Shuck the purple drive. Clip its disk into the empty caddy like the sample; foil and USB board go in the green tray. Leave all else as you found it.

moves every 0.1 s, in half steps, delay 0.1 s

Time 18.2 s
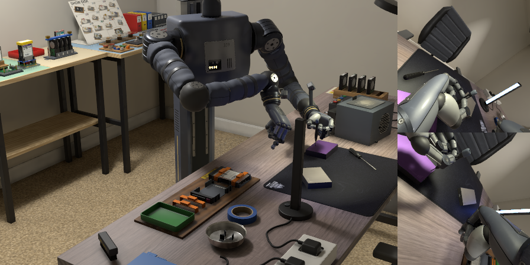C521 R562677688464592482570514430000t521544581i517548625m506544575r490540566l477539560e497627666 L601669701453508412412495547000t518463606i519446607m506455562r490457556l478458551e594665833

hold
hold
hold
L500500498502510500500
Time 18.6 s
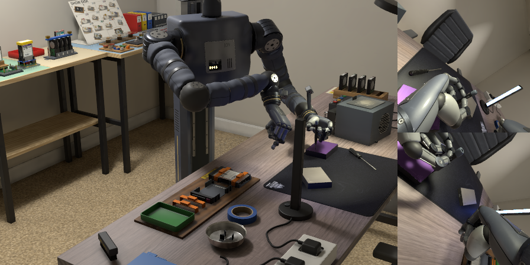C521 R562677688464592482570514430000t521544581i517548625m506544575r490540566l477539560e497627666 L601671702454506411411495545000t519463606i521446608m506455562r490457556l478458551e587667834

L500502498504520500500
L500502498504522498500
L500502498504522498500
L500502496504522498500
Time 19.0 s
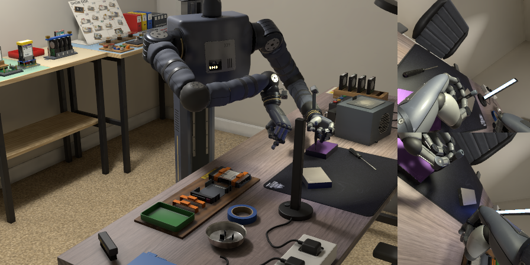C521 R563677688464592482570514430000t521544581i517548625m506544575r490540566l477539560e497627666 L600671702443508418418494557000t519463606i521446608m506455562r490457556l478458551e600661834

L500502496504522498500
L500502498504518498500
L500502500504512498500
L500500500502506500500
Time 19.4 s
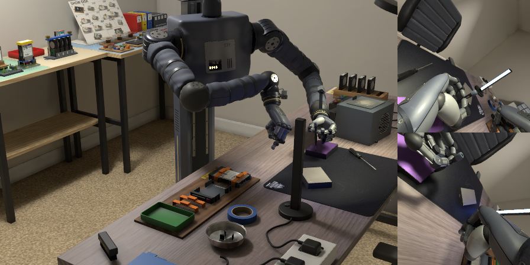C521 R563677688464592482570514430000t521544581i517548625m506544575r490540566l477539560e497627666 L600672702432512428427494568000t519463606i521446608m506455562r490457556l478458551e615651831

L500500498
hold
hold
L500502500
L498502500
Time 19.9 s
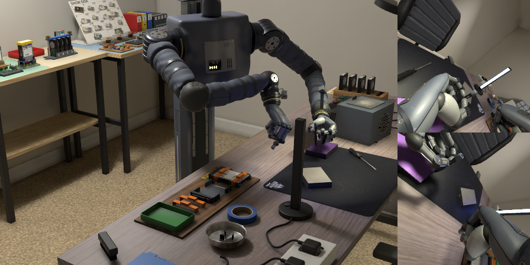C521 R562677688464592482570514430000t521544581i517548625m506544575r490540566l477539560e497627666 L600672702431512429428494569000t519463606i521446608m506455562r490457556l478458551e618650830

Li500508495
hold
hold
hold
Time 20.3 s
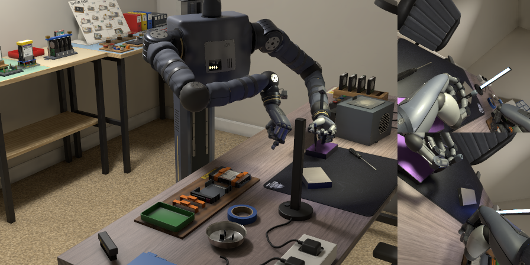C521 R562677688464592482570514430000t521544581i517548625m506544575r490540566l477539560e497627666 L600673701431512429428494569000t519463606i521446608m506455562r490457556l478458551e618650830

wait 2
L502500502
L502500504
L504500504
L504500504
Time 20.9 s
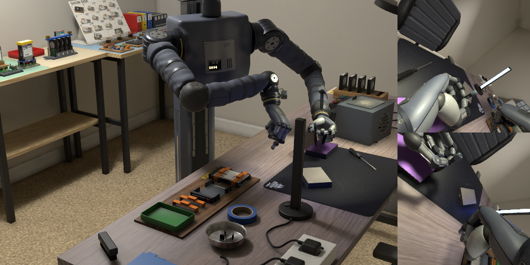C521 R562677688464592482570514430000t521544581i517548625m506544575r490540566l477539560e497627666 L600673702431512429428494569000t519463606i521446608m506455562r490457556l478458551e618649830

hold
hold
L500502500
L500502498
hold
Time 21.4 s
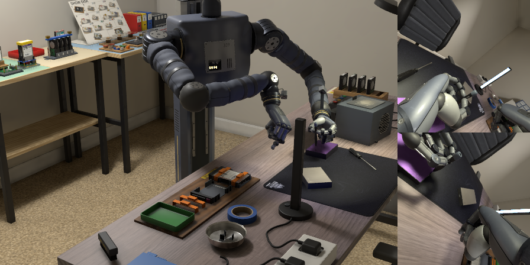C521 R562677688464592482570514430000t521544581i517548625m506544575r490540566l477539560e497627666 L600673702431512429428494569000t519463606i521446608m506455562r490457556l478458551e618649830

hold
Lt502494498
hold
hold
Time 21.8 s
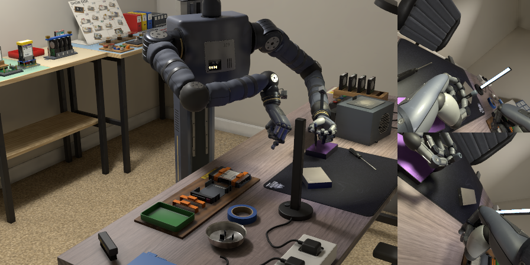C521 R562677688464592482571514430000t521544581i517548625m506544575r490540566l477539560e497627666 L600673702431512429428494569000t519463606i521446608m506455562r490457556l478458551e618649830

hold
L500500498502498498500
L500500496504494498500
L500500496504494498500
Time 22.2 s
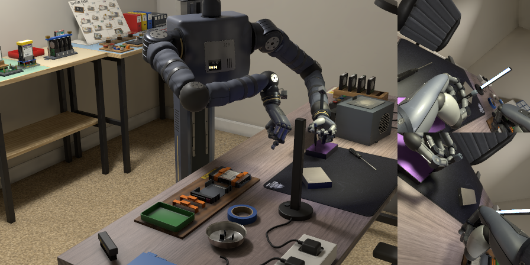C521 R562677688464592482570514430000t521544581i517548625m506544575r490540566l477539560e497627667 L600673702431513429428494569000t520464606i521447608m506455562r490457556l478458551e617650830

L500500498502494498500
L498500498
hold
hold
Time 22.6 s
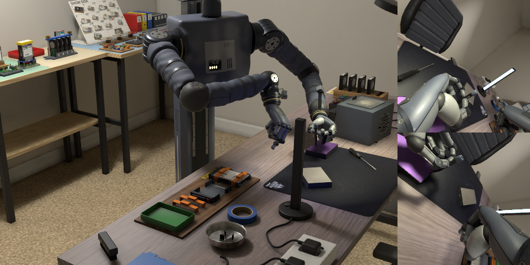C521 R562677688464592482570514430000t521544581i517548625m506544575r490540566l477539560e497627666 L600673701434515426425494566000t520464606i521447608m506455562r490457556l478458551e615652831

hold
hold
L500500500
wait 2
L500484498513500488500
L499470494523502477500
L505472487531502472500e579422467
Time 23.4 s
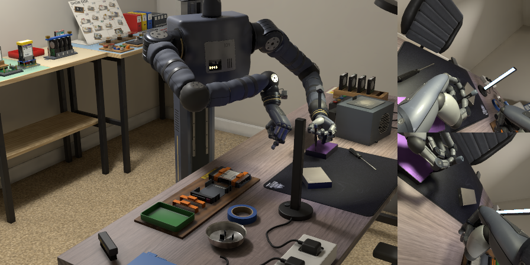C521 R562677688464592482570514430000t521544581i517548625m506544575r490540566l477539560e497627666 L600672701435520427425494565000t520464606i521447608m506455562r490457556l478458551e617650830

L514480480536502468500e586412447
L523484475538502463500e573424437
L525490475538502463500e547460438
L525492477538502463500e526492434
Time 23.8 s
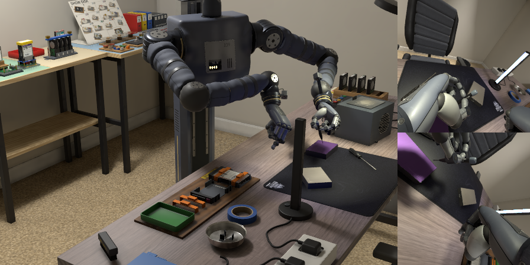C521 R562677688464592482570514430000t521544581i517548625m506544575r490540566l477539560e497627666 L603669697443553437424495565000t520464606i521447608m506455562r490457556l478458551e633634820

L523492475540502463500
L521494473540504463500
L519500474538504463500
L521514473538502461500
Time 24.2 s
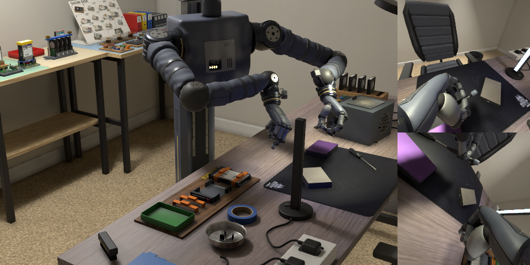C521 R562677688464592482570514430000t521544581i517548625m506544575r490540566l477539560e497627667 L609669693460582459424496565000t520464606i521447608m506455562r490457556l478458551e638636805

L523532471538502461500
L523558469538502461500
L519580474536502464500
L512582482525502473500
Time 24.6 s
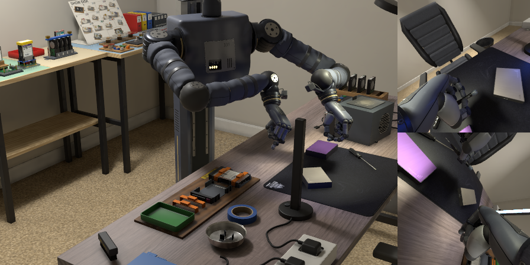C521 R562677688464592482570514430000t521544581i517548625m506544575r490540566l477539560e497627667 L615677688486598486425498566000t520464606i521447608m506455562r490457556l478458551e636644784

L507570491512500484500
L504554498e492512497
L500540500
L500526502
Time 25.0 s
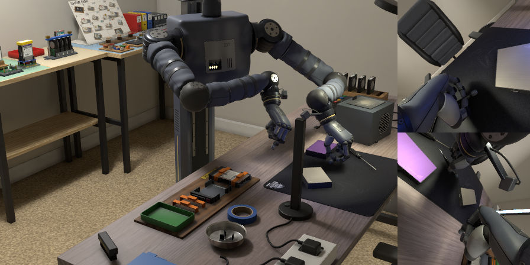C521 R562677688464592482570514430000t521544581i517548625m506544575r490540566l477539560e497627667 L617692685499600499426500567000t520464606i521447608m506455562r490457556l478458551e632649777

L500518500
L500508500
hold
hold
